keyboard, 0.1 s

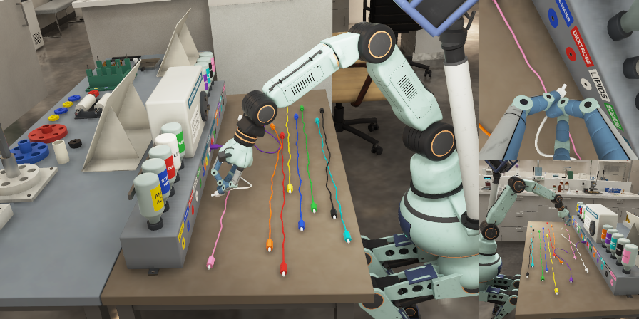R -113 686 1129, -49 86 -11, -44 -14 89, 5, tips 0 -7 145, -11 -6 126, -6 12 149. Base. Camera 767, -4 47 88, 100 9 0

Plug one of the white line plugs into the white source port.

> d1 f1 w5 e4 x5
